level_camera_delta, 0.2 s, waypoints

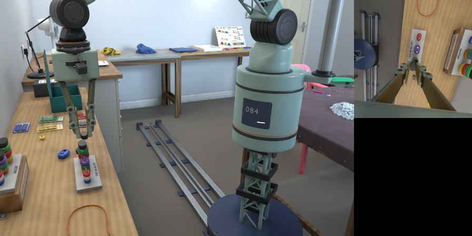R -286 358 849, 0 100 2, -93 0 -36, 20. Base. Camera 485, 0 35 94, 100 0 0

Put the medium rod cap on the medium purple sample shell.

R509509457498501500491 B500500500
